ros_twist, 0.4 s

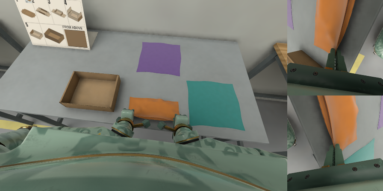R 294 -128 803, 57 1 -82, 82 2 57, 3. L 295 93 802, 59 0 -81, -81 -1 -59, 4. Base. Head 7 63. Camera 113 8 1400, 45 5 -89, 12 -99 0

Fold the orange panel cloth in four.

right_twist: {linear: {x: -0.001, y: 0.000, z: 0.009}, angular: {x: 0.00, y: 0.01, z: 0.00}}
right_gripper: {position: 0.017}
left_twist: {linear: {x: -0.002, y: -0.001, z: 0.007}, angular: {x: 0.00, y: 0.02, z: 0.00}}
left_gripper: {position: 0.017}
cmd_vel: {linear: {x: 0.000, y: 0.000}, angular: {z: 0.000}}
head: {pan: 0.00, tilt: 0.00}
